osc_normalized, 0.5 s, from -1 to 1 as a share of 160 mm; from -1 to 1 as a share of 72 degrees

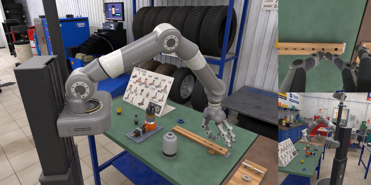R 703 84 81, 6 -7 -100, 62 -78 9, 3, tips 0 -16 176, 30 98 175, 0 11 178, -30 103 173. Base. Camera 229 -784 752, 8 91 -40, 100 -9 -2

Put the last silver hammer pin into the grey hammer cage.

[-0.004, 0.000, 0.043, 0.000, 0.005, 0.000, 0.99, 0.000, 0.000, 0.000, 0.000, 0.000, 0.000, 0.000, 0.000, 0.000, 0.000, -0.021, 0.010, 0.000, 0.000, 0.000]
